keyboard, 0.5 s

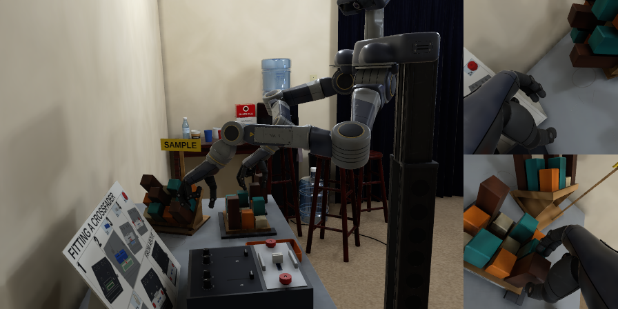R 63 418 1368, 0 100 0, -100 0 -7, 52, tips 15 13 124, 24 80 125, 6 81 126, -10 41 62, -22 39 57. L -110 376 1069, 0 100 0, 100 0 -8, 52, tips 15 -13 124, 24 -80 125, 6 -80 125, -10 -40 66, -21 -39 60. Base. Camera 1378, -1 21 98, 100 4 0

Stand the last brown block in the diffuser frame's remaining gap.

R> d4 r36 w15 q2 x1 ring 0 0 3 little 1 0 2 L> x1
